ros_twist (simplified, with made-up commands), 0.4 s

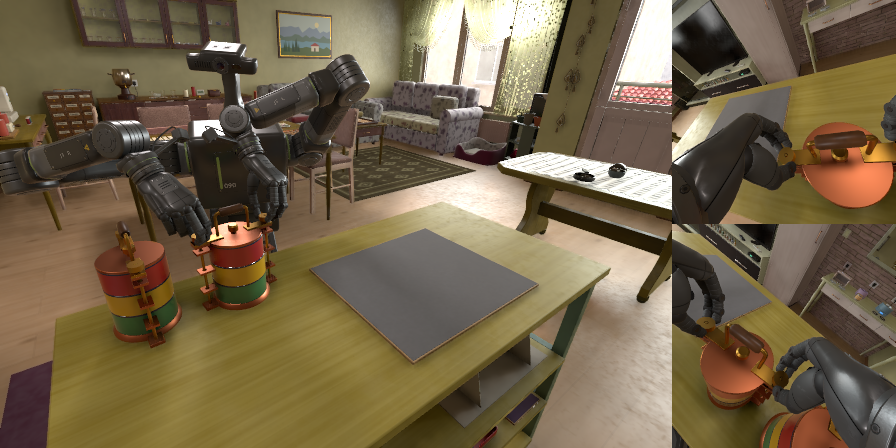R 508 -130 183, -11 17 -98, 84 54 0, 19, tips 15 31 123, 24 65 125, 5 64 124, -9 40 61, -21 40 55. L 447 16 182, 14 -15 -98, -72 -70 0, 19, tips 16 -30 123, 24 -64 124, 6 -64 124, -10 -40 61, -21 -40 55. Base. Camera 1186 -70 508, -85 30 -43, 33 94 1

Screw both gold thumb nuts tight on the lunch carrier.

right_twist: {linear: {x: -0.002, y: 0.001, z: -0.001}, angular: {x: -0.01, y: 0.00, z: -1.86}}
right_gripper: {position: 0.004}
right_thumb: {thumb_x: 0.000, thumb_y: 0.000, thumb_z: 0.000}
right_index: {index_x: 0.000, index_y: 0.000, index_z: 0.000}
right_middle: {middle_x: 0.000, middle_y: 0.000, middle_z: 0.000}
right_ring: {ring_x: 0.000, ring_y: 0.002, ring_z: -0.006}
right_little: {little_x: -0.002, little_y: 0.002, little_z: -0.006}
left_twist: {linear: {x: 0.000, y: 0.001, z: 0.000}, angular: {x: -0.01, y: 0.01, z: -1.84}}
left_gripper: {position: 0.004}
left_thumb: {thumb_x: 0.000, thumb_y: 0.000, thumb_z: 0.000}
left_index: {index_x: 0.000, index_y: 0.000, index_z: 0.000}
left_middle: {middle_x: 0.000, middle_y: 0.000, middle_z: 0.000}
left_ring: {ring_x: 0.000, ring_y: -0.001, ring_z: -0.008}
left_little: {little_x: -0.002, little_y: 0.001, little_z: -0.006}
cmd_vel: {linear: {x: 0.000, y: 0.000}, angular: {z: 0.000}}
